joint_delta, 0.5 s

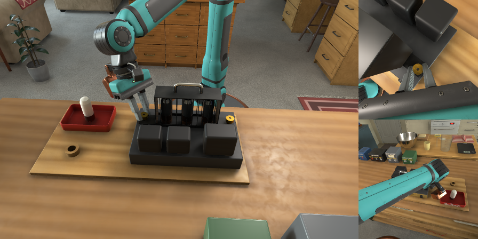R joints 26 -2 107 24 75 89, 615 -172 78, 20 33 -92, 85 -52 0, 22. Base. Camera 1117 36 547, -72 -14 -68, -21 98 2

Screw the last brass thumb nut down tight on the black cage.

R498484516497458602490 B500500500
